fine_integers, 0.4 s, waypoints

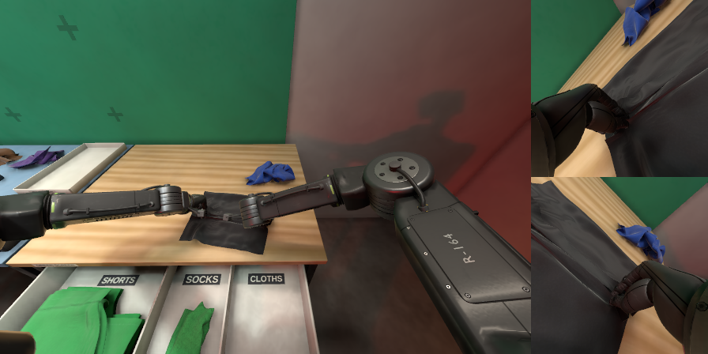R 510 66 163, 0 0 -100, 100 -5 0, 0, tips 14 32 105, 18 42 105, 4 42 105, -10 38 102, -24 40 92. L 522 270 163, 0 0 -100, -100 5 0, 0, tips 12 -34 105, 19 -42 105, 3 -40 106, -11 -38 102, -24 -40 92. Base. Head 5 40. Camera 137 9 684, 76 6 -64, 9 -100 0
50957,6631,16285,22760,21629,34,0,1352,3230,10458,1776,4232,10533,401,4219,10521,-1032,3794,10233,-2351,4024,9168,52245,26988,16301,-21614,22763,15,0,1240,-3383,10521,1863,-4172,10541,301,-4039,10558,-1062,-3786,10231,-2360,-4008,9204,0,0,0,856,6978

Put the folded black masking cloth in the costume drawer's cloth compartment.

50947,6621,18763,22771,21639,3,0,1858,7105,7985,1533,2078,9402,422,3023,9866,-1004,3840,10224,-2313,4075,9163,52242,26949,18811,-21628,22777,22,0,1902,-7494,7788,1371,-1685,9140,467,-2866,9882,-1061,-3776,10229,-2355,-4004,9203,-18,4,0,851,6978
